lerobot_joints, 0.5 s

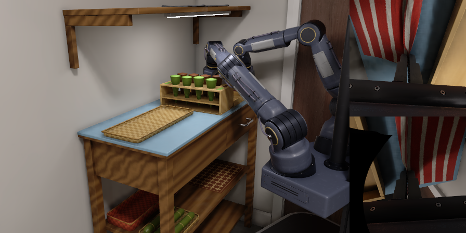R joints -51 42 -40 75 -5 79 -3, 502 -82 18, 2 -21 -98, 36 -91 20, 2. L joints -16 64 29 31 -43 81 -128, 681 -11 18, 26 -15 -95, -36 90 -24, 2. Torso joints 265. Base. Camera -595 1134 412, 78 -55 -30, -59 -81 -2
{"right_j1.pos": -51.3, "right_j2.pos": 42.4, "right_j3.pos": -40.0, "right_j4.pos": 75.2, "right_j5.pos": -5.2, "right_j6.pos": 78.5, "right_j7.pos": -2.9, "right_grip.pos": 2, "left_j1.pos": -16.1, "left_j2.pos": 63.8, "left_j3.pos": 29.1, "left_j4.pos": 30.9, "left_j5.pos": -43.3, "left_j6.pos": 81.0, "left_j7.pos": -127.7, "left_grip.pos": 2, "t1.pos": 264.6, "forward.pos": 0.0, "left.pos": 0.0, "turn_left.pos": 0.0}

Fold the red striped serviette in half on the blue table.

{"right_j1.pos": -51.2, "right_j2.pos": 42.5, "right_j3.pos": -40.0, "right_j4.pos": 74.7, "right_j5.pos": -5.2, "right_j6.pos": 79.0, "right_j7.pos": -3.0, "right_grip.pos": 35, "left_j1.pos": -16.4, "left_j2.pos": 63.8, "left_j3.pos": 29.1, "left_j4.pos": 30.4, "left_j5.pos": -43.2, "left_j6.pos": 81.4, "left_j7.pos": -127.7, "left_grip.pos": 35, "t1.pos": 264.6, "forward.pos": 0.0, "left.pos": -0.1, "turn_left.pos": 0.0}
